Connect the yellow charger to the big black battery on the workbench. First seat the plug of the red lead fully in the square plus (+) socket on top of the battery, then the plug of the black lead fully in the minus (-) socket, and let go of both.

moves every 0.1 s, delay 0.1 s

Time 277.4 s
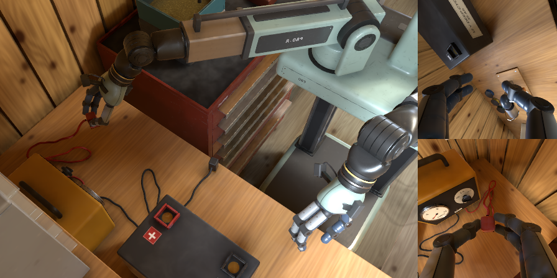C560 R427707384442577474458499591019t500483645i512518646m488518646e486663408 L549689304469585458588543521050t500534645i512467646m488467646e588646343

R547473441500481500500
R547474441500481500500
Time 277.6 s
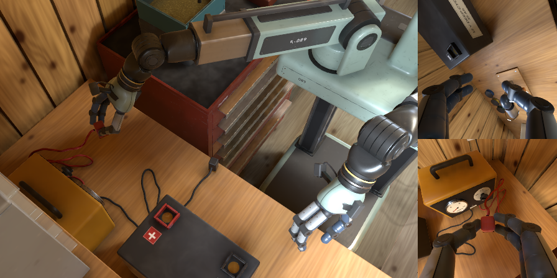C560 R435702374445577468449499586019t500483645i512518646m488518646e491659403 L549689304469585458588543521050t500534645i512467646m488467646e588646343

R547476440500482499500
R547477439499482499500
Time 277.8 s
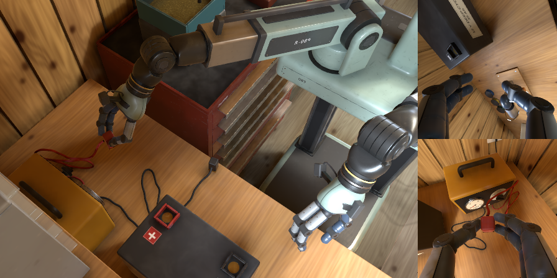C560 R441699366448577464442499581019t500483645i512518646m488518646e494658400 L549689304469585458588543521050t500534645i512467646m488467646e588646343

R548479438499482499500
R548481438499483500500
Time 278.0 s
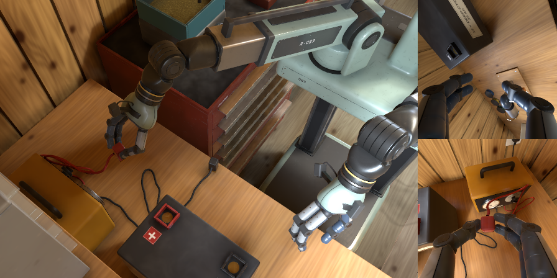C560 R449696356452577459434499575019t500483645i512518646m488518646e498655394 L549689304469585458588543521050t500534645i512467646m488467646e588646343

R548484439500485500500
R547488440500488500500
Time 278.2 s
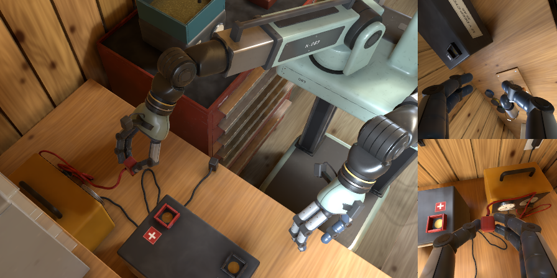C560 R457693345456577454427499568019t500483645i512518646m488518646e503652388 L549689304469585458588543521050t500534645i512467646m488467646e588646343

R543494445500492500500
R538498452499495500500
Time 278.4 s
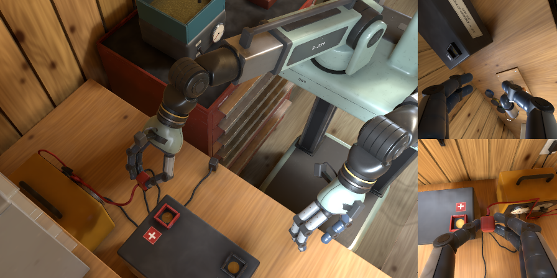C560 R467691333460578451422499562019t500483645i512519646m488518646e510650378 L549689304469585458588543521050t500534645i512467646m488467646e588646343

R529503464
R520506475
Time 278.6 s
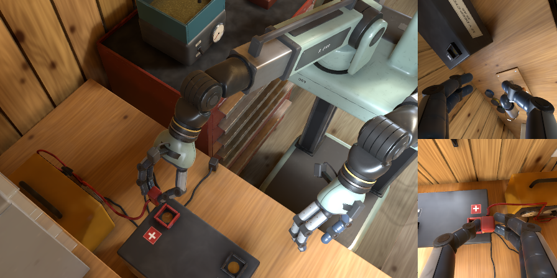C560 R472691327460577451421499561019t500483645i512519646m488518646e512650375 L549689304468585458588543521050t500534645i512467646m488467646e588646343

R512506486
R506504493
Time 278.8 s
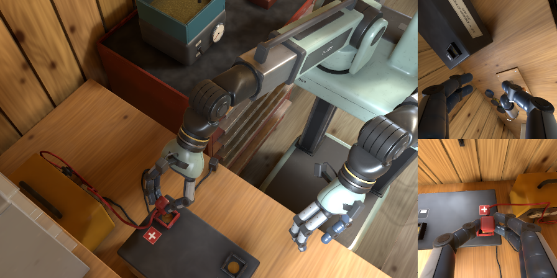C560 R475692323461577450421499561019t500483645i512518646m488518646e516651370 L549689304468585458588543521050t500534645i512467646m488467646e588646343

hold
R501500499
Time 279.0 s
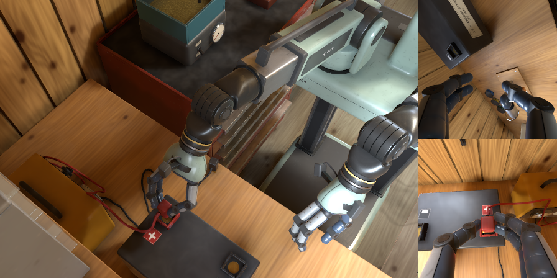C560 R476693322461577450421499561019t500483645i512518646m488518646e517652370 L549689304468585458588543521050t500534645i512467646m488467646e588646343

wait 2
R500500500
R500502500499499500500
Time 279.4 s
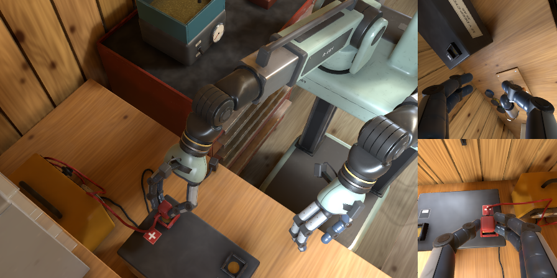C560 R476693322461577450421499561019t500483645i512518646m488518646e517652370 L549689304468585458588543521050t500534645i512467646m488467646e588646343

R500505500498499501500
R500506500
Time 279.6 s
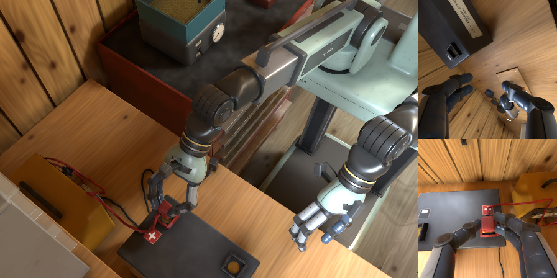C560 R476694322461577449420499560019t500483645i512518646m488518646e517652370 L549689304468585458588543521050t500534645i512467646m488467646e588646343

R500506500
R500506500499501500500
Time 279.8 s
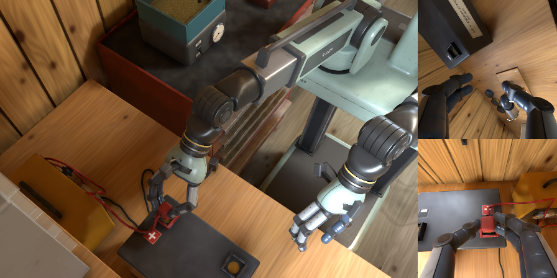C560 R476695322461576448420500560019t500483645i512518646m488518646e517654371 L549689304468585458588543521050t500534645i512467646m488467646e588646343

R501506500500503500500
R501506499500508500500
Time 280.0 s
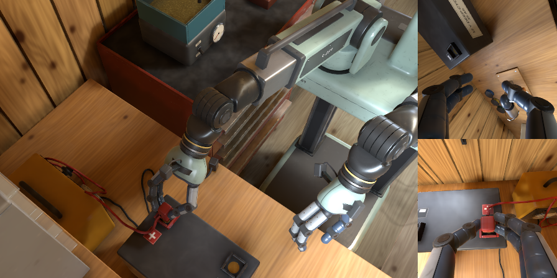C560 R476696322460576448420500561019t500483645i512518646m488518646e517655371 L549689304468585458588543521050t500534645i512467646m488467646e588646343

R502505499500513500500
R502504498500518500500
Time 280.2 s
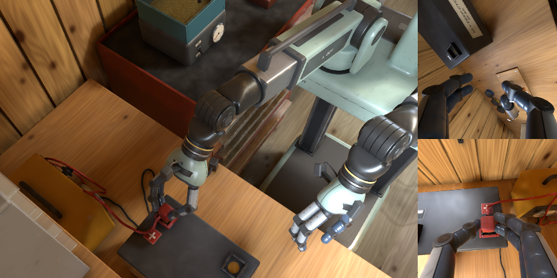C560 R476697322458576450423500564019t500483645i512518646m488518646e518656370 L549689304468585458588543521050t500534645i512467646m488467646e588646343

R501504499500520500500
R501504498500519500500
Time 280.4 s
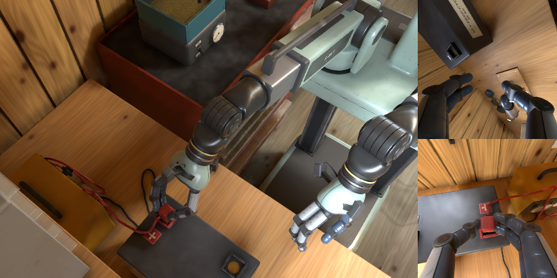C560 R476698322453576455431500572019t500483645i512518646m488518646e520656368 L549689304468585458588543521050t500534645i512467646m488467646e588646343

R501504499500517500500
R501504499500514500500
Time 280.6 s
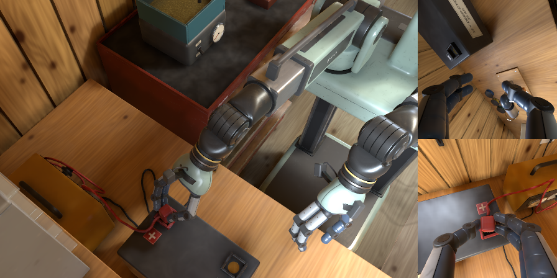C560 R476699322447576462441500581019t500483645i512518646m488518646e523657364 L549689304468585458588543521050t500534645i512467646m488467646e588646343

R501504499500511500500
R501503499500510500500
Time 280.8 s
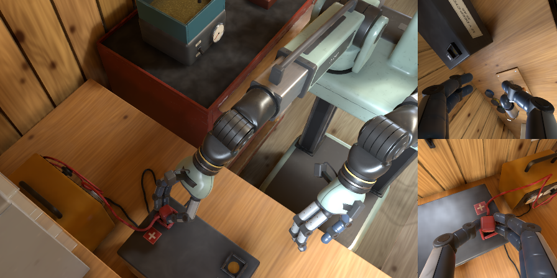C560 R476700322445576465446500584019t500483645i512518646m488519646e524658363 L549689304468585458588543521050t500534645i512467646m488467646e588646343

R501502498500510500500
R501501498500510500500
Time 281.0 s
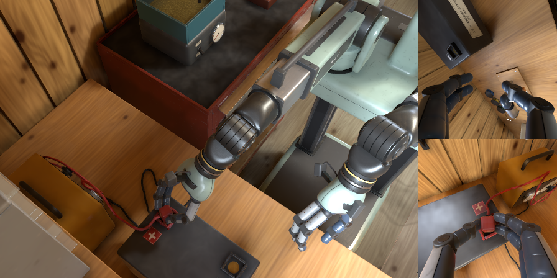C560 R476700322443576468451500587018t500483645i512518646m488519646e525658361 L549689304468585458588543521050t500534645i512467646m488467646e588646343

R501501498500509500500
R501501498500507500500
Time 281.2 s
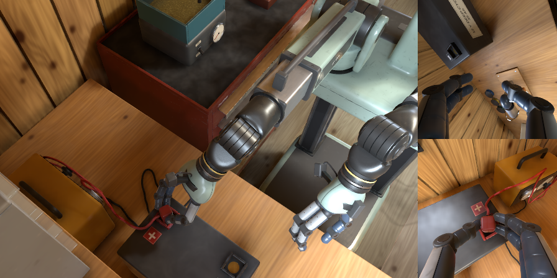C560 R476700322441576472457500590018t500483645i512518646m488519646e526658358 L549689304468585458588543521050t500534645i512467646m488467646e588646343

hold
Ri500485495m500484495
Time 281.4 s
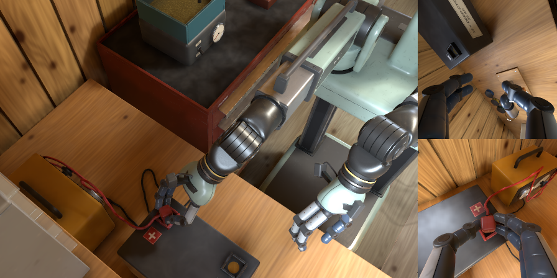C560 R476700322440576474460500592018t500483645i512518646m488519646e527658358 L549689304468585458588543521050t500534645i512467646m488467646e588646343

Rt500516493m500483494
hold
Ri500485494
Rt500513495i500488496m500486496
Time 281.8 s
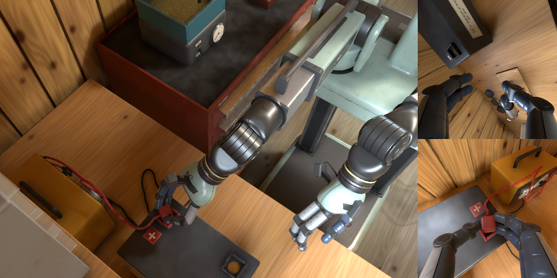C560 R476700322440576475461499592020t500483645i512519647m488520647e527658357 L549689304468585458588543521050t500534645i512467646m488467646e588646343

Rt500505499i500495499m500495499
R501500499t500499500i500501500m500501500
Rt500497500i500503500m500503500
R500499499t500496500i500504500m500504500
R501498500
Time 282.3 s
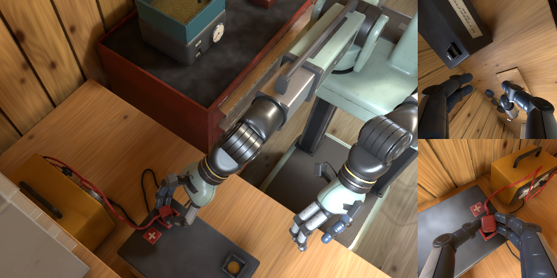C560 R476700321440576475461500592023t500481645i512521647m488522647e527658357 L549689304468585458588543521050t500534645i512467646m488467646e588646343

R502496501
R505493502t500497500m500500499
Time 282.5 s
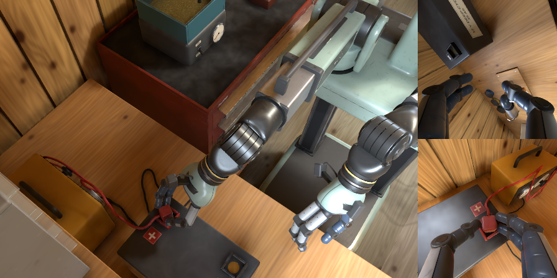C560 R476700321440576475461500592027t500480645i512523647m488524647e527658357 L549689304468585458588543521050t500534645i512467646m488467646e588646343

R507490503t500497500m500499500
R509488504
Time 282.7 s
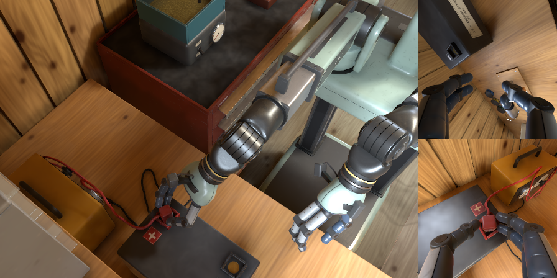C560 R477699322440576474461500592028t500479645i512523647m488524647e527658357 L549689304468585458588543521050t500534645i512467646m488467646e588646343

R510487504t500498500
R508489503
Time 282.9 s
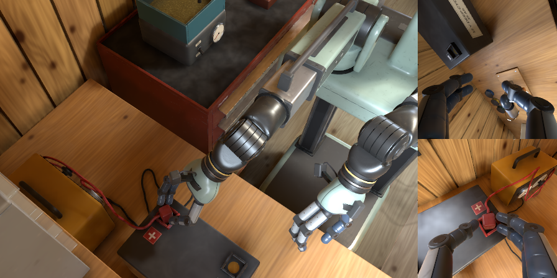C560 R478697322440576474461500592030t500476645i512523647m488524647e529655358 L549689304468585458588543521050t500534645i512467646m488467646e588646343

R505493502
hold
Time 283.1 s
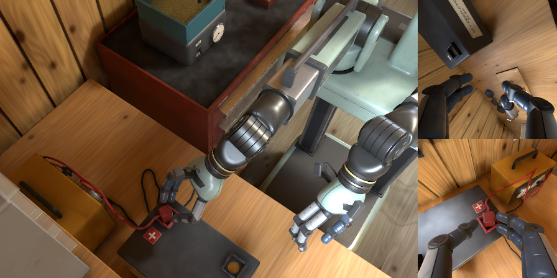C560 R480695323440576474461500592031t500476645i512523647m488523647e530654359 L549689304468585458588543521050t500534645i512467646m488467646e588646343

hold
R500499500
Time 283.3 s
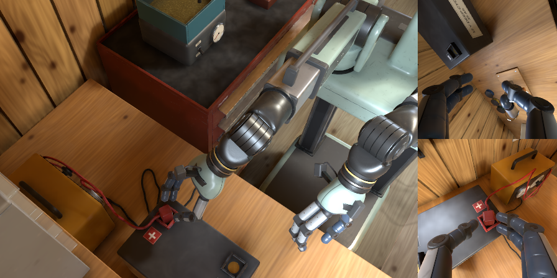C560 R480695323440576474461500592031t500476645i512523647m488523647e530654359 L549689304468585458588543521050t500534645i512467646m488467646e588646343

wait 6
R501490507t500490501i500510500m500510500
R501480515
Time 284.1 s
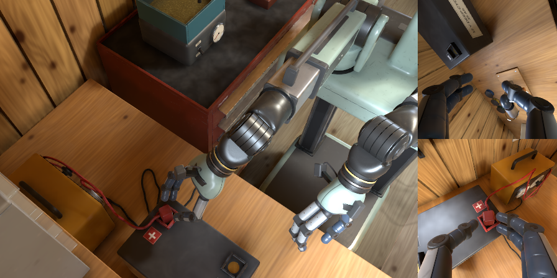C560 R480694323440576474461500592034t500474645i512525647m488525647e530654359 L549689304468585458588543521050t500534645i512467646m488467646e588646343

R496473532t500492500
R489473548
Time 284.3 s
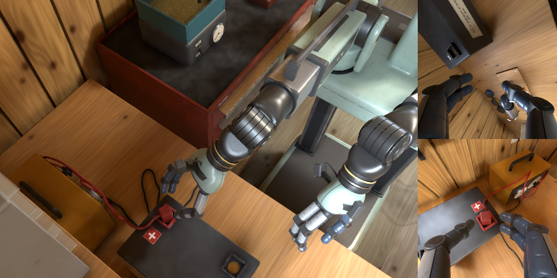C560 R480691326440576474461500592046t500468646i512531647m488531647e531652361 L549689304468585458588543521050t500534645i512467646m488467646e588646343

R482477562500502499500
R477482569501504498500 L499500502
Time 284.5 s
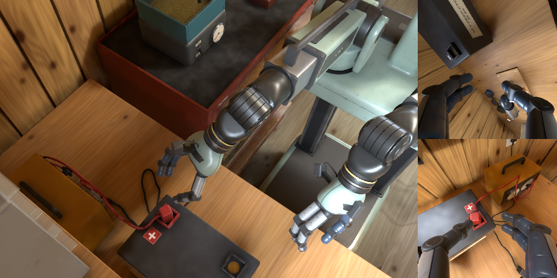C560 R477686337440576474461500592050t500466645i512533647m488533647e529647371 L549689304468585458588543521050t500534645i512467646m488467646e588646343

R476486572501506498500 L494502511
R475489573501507498500 L487505523499501499500
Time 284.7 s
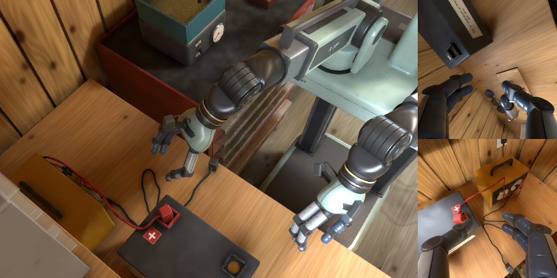C560 R473683349440577477464500593050t500466645i512533647m488533647e526645380 L549689305468585458588543521050t500534645i512467646m488467646e587646344

R476491574501508497500 L478511539498504497500
R475491574501509497500 L471515552497508494500
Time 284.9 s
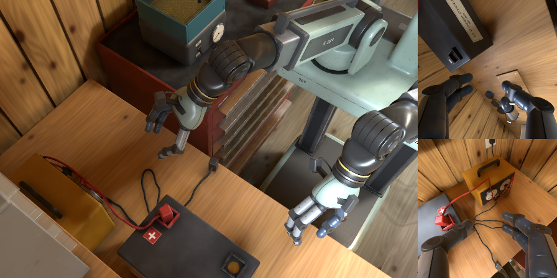C560 R469682362441578479468500595050t500466645i512533647m488533647e523644390 L546691310469585457589542519050t500534645i512467646m488467646e585647349

R476492574501509497500 L466520562496512491500
R476492574501509497500 L464521567495515489500
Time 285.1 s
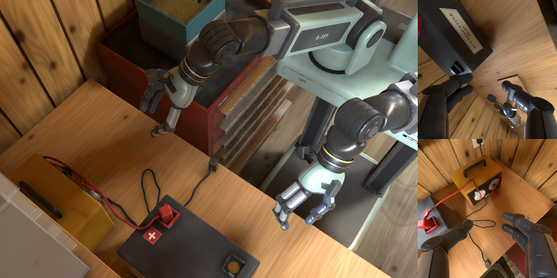C560 R465681372441579482471501596050t500466645i512533647m488533647e521643394 L542693318470585457591540515050t500534645i512467646m488467646e582648352

R477493574502508497500 L464524569495517488500
R478493574502508497500 L464526569495517488500
